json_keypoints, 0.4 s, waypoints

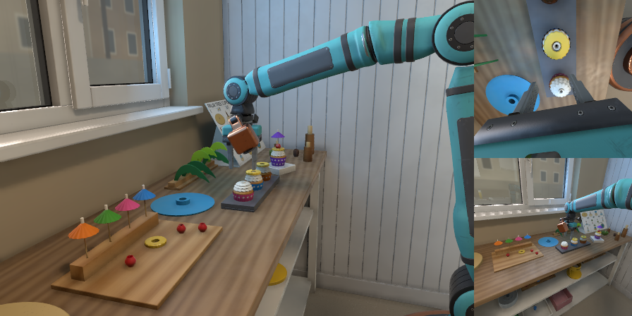R 697 63 109, 0 0 -100, -92 -39 0, 60. Camera 87 903 373, 58 -78 -23, -80 -60 -2
{"arm": {"points": [696.9, 63.5, 228.6, 733.8, 78.7, 108.5, 659.7, 47.7, 108.7]}}

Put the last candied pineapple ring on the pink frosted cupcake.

{"arm": {"points": [685.4, 238.1, 229.5, 710.6, 269.1, 109.4, 658.8, 207.7, 109.5]}}
